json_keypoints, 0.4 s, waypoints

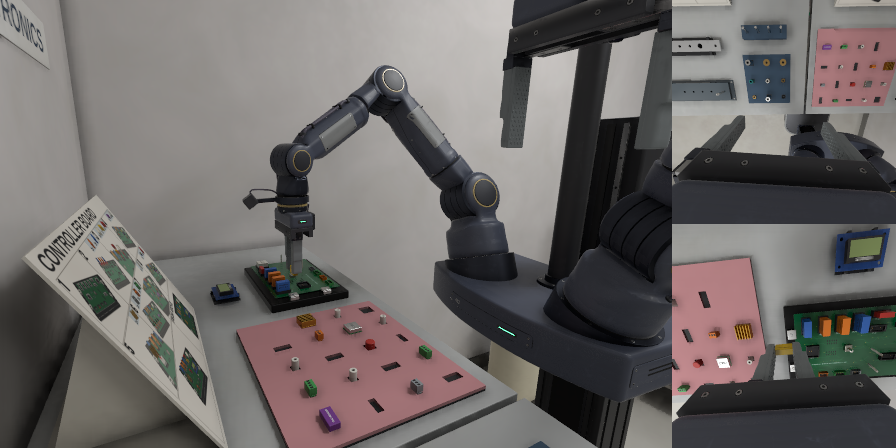R 513 -206 95, 0 1 -100, 10 -100 -1, 24. L 392 290 358, 0 0 -100, 0 -100 0, 110. Base. Camera 686 510 347, -35 -91 -21, -94 35 1
{"right": {"points": [512.4, -207.1, 214.9, 510.4, -184.3, 95.1, 514.7, -227.9, 94.8]}, "left": {"points": [392.0, 289.8, 477.8, 391.8, 224.7, 357.8, 391.8, 354.7, 357.7]}, "base": [0.0, 0.0, 0.000]}

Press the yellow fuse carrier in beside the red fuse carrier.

{"right": {"points": [525.1, -353.2, 209.5, 524.3, -342.4, 89.6, 526.3, -363.1, 89.5]}, "left": {"points": [391.9, 289.4, 477.8, 391.8, 224.4, 357.9, 391.8, 354.4, 357.8]}, "base": [0.0, -0.1, 0.000]}
